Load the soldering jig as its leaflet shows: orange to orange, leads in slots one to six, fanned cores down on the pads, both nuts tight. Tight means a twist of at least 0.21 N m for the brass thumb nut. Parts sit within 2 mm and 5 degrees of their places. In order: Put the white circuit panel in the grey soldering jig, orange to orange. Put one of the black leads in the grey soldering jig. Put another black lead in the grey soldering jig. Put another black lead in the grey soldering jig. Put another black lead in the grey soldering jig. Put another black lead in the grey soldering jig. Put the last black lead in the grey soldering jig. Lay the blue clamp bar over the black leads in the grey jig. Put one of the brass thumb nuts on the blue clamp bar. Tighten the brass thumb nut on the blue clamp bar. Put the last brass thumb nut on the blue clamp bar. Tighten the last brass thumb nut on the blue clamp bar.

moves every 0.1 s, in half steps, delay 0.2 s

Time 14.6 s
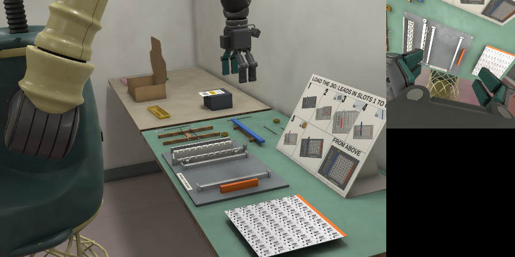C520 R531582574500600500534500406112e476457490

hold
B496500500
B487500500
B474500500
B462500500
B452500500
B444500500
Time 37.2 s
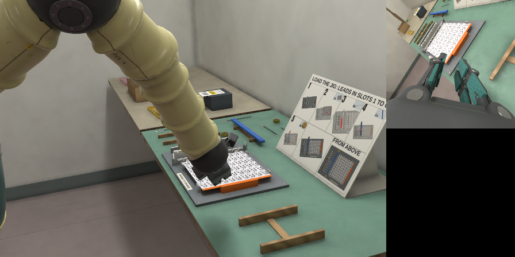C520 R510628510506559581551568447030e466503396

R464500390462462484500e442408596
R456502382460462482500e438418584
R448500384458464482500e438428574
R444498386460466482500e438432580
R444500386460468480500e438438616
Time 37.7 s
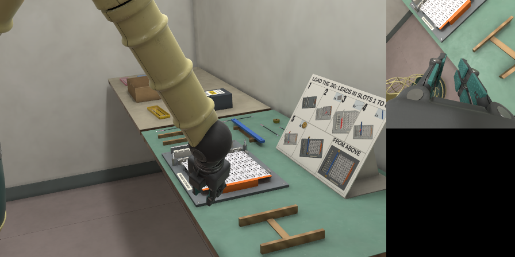C520 R502628483494581559575542450030e453478418

R446502386460468480500e442450646
R446502392460468482500e450466642
R454510408460466486500e470488630
R464522426462466488500e488506612
R480534456466470494500e508522596
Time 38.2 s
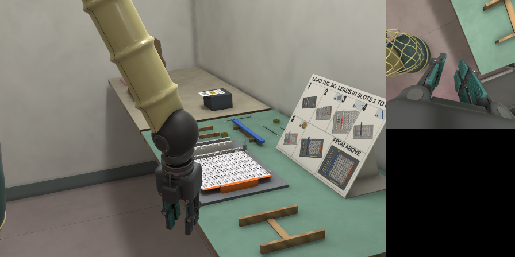C520 R486628450498597523594509468030e436464449

R492536486474476498500e518530582
R498524500484486500500
hold
hold
hold
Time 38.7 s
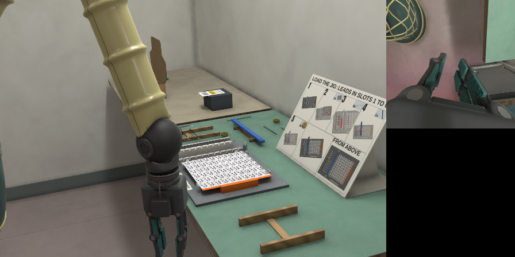C520 R483636442500600500599500487030e439468465

hold
hold
B500500502
B500500506
B500500512
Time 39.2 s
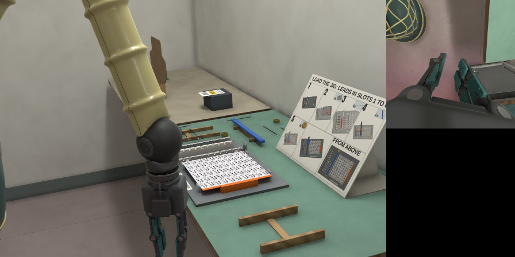C520 R483636442500600500599500487030e439468466

B500500519
B500500527
R500500502 B500500533
B500500539
R500500502 B500500545
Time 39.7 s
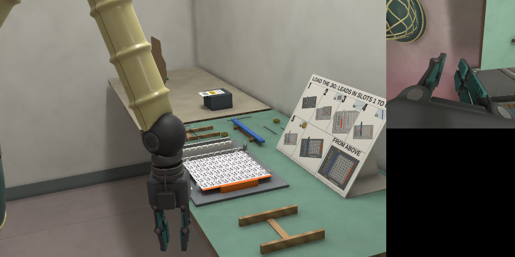C520 R485636451500600500600500493030e440468472

B500500551
B500500556
R500498502 B500500561
B500500566
B500500570
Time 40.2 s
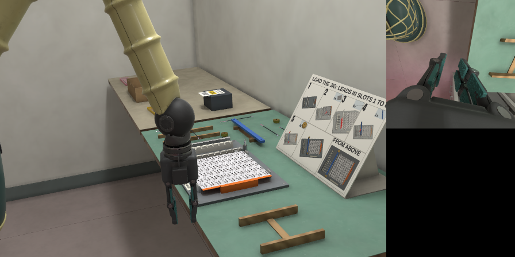C520 R489636479500600500599500510030e440469491

R499500502 B500500573
B500500577
B500500580
B500500583
B500500584
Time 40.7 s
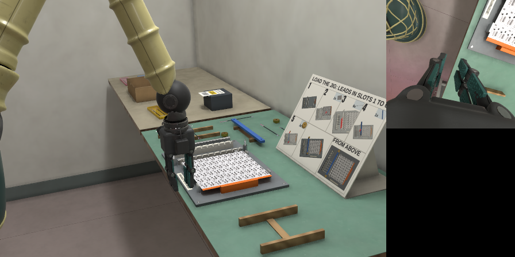C520 R483636526500600500592500539030e432469527

B500500584
B500500585
R497500500 B500500586
B500500585
B500500584
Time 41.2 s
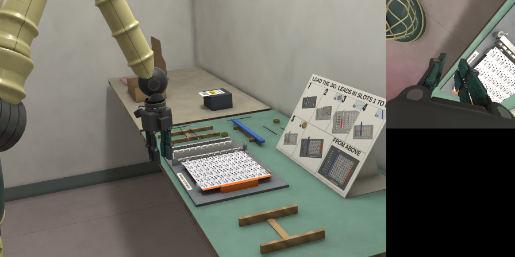C520 R465636568500600500577500563030e417469551

B500500583
B500500581
R500498500 B500500577
B500500574
B500500570
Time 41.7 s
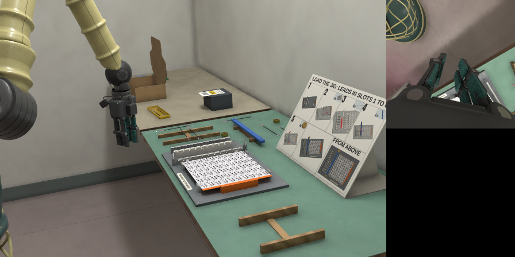C520 R432636606500600500554500584030e392469576

B500500567
R499500498 B500500562
B500500558
B500500552
R502500500 B500500546
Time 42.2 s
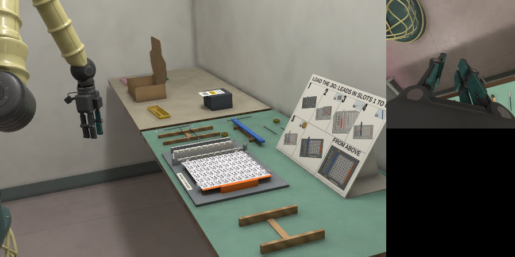C520 R398636628500600500531500595030e367469589

B500500540
B500500535
B500500528
R500498498 B500500521
R502498498 B500500514
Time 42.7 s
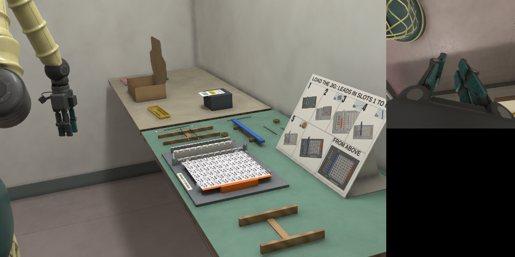C520 R373636638500600500514500599030e349469594

B500500508
R502500500 B502500501
B508500495
B516500488
B524500481
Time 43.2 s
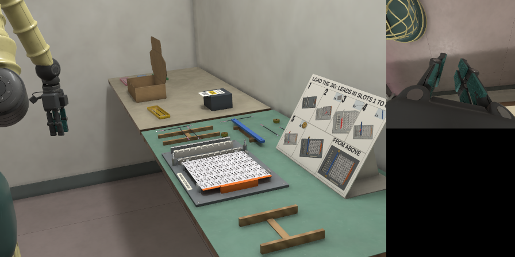C520 R366635639500600500510500600030e344469594

B532500475
R502500500 B540499469
B546499464
B553498461
B559498456
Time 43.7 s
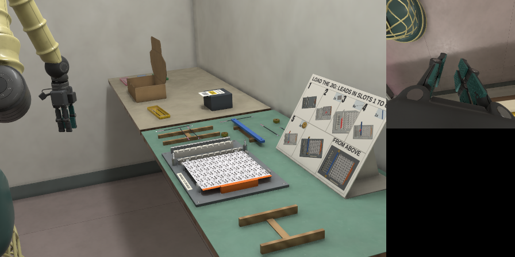C520 R373635650500600500517500599030e348468607

B563497453
B566497450
B570497450
B571497449
B571497447
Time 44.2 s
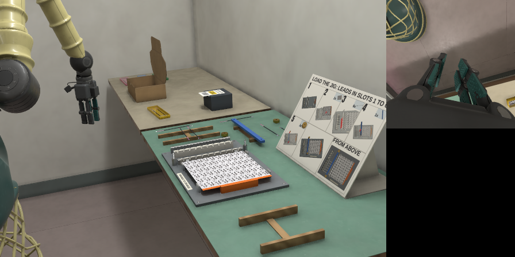C520 R391635671500600500533500594030e359468632

B571496447
B570497448
B567497453
B563497454
B557498458
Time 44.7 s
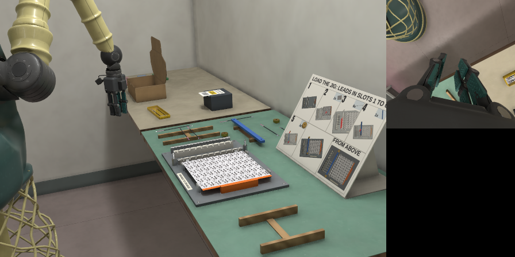C520 R416636692500600500551500586030e377468660

B552498463
B547498465
B539499471
B531499478
B524499483
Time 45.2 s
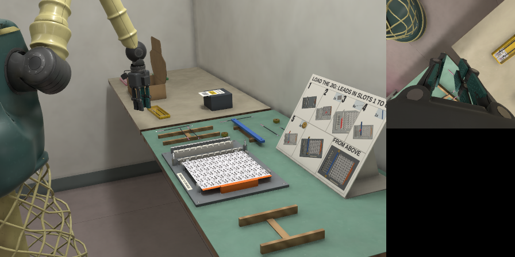C520 R439636705500600500564500577030e395468680

R497498499 B516499489
B506499495
B501500492
B500500479
R500498497 B499500463
